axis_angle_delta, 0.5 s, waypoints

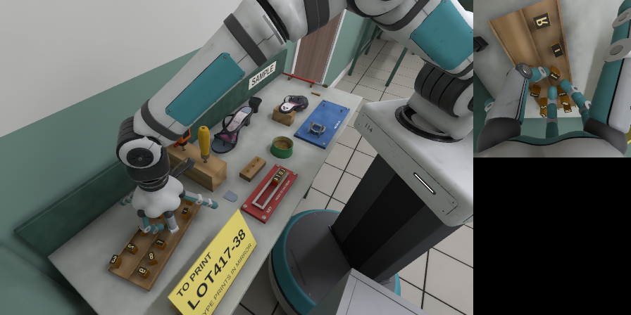R 694 6 855, 0 0 -100, 25 97 -1, 28, tips 0 -22 147, 113 -36 129, 13 18 147, -12 17 146, -113 -37 129. Base. Camera 619 338 1379, -19 -68 -71, -97 23 4

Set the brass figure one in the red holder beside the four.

position: 0.0 0.2 -1.7; rotation: 0.04 -0.25 -0.97 0.1; gripper: 2.8; index: 0.0 0.0 0.0; middle: 0.0 0.0 0.0; ring: 0.0 0.0 0.0; little: 0.0 0.0 0.0
base: 0.0 0.0 0.0
